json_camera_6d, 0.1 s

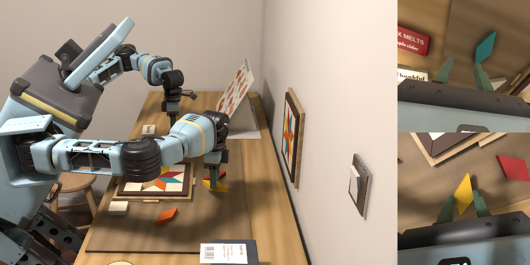R 52 160 1464, 1 92 39, 23 -38 90, 38. L -104 -17 1845, 0 92 38, 3 38 -92, 45. Base. Camera 1600, -1 -92 -39
{"right": {"position": [0.052, 0.160, 1.464], "rotation": [-0.974, -0.076, 0.214, 0.226, -0.382, 0.896], "gripper": 0.038}, "left": {"position": [-0.104, -0.017, 1.845], "rotation": [1.000, -0.010, 0.029, 0.031, 0.385, -0.923], "gripper": 0.045}, "base": [0.000, 0.000, 0.000]}

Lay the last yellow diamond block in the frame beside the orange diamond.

{"right": {"position": [0.019, 0.147, 1.467], "rotation": [-0.906, -0.153, 0.396, 0.424, -0.357, 0.832], "gripper": 0.028}, "left": {"position": [-0.104, -0.017, 1.845], "rotation": [1.000, -0.010, 0.029, 0.031, 0.385, -0.922], "gripper": 0.045}, "base": [0.000, 0.000, 0.000]}
